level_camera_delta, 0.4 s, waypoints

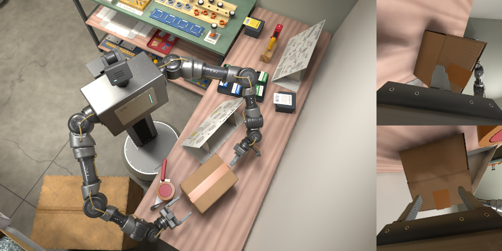R -55 1423 128, 76 23 61, -63 0 78, 90. L 218 1428 359, -53 59 -61, -38 -81 -44, 0. Base. Camera 2342, -2 92 38, 100 2 0

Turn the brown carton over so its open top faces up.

R509505508500500500501 L494504496500501499501 B500500500
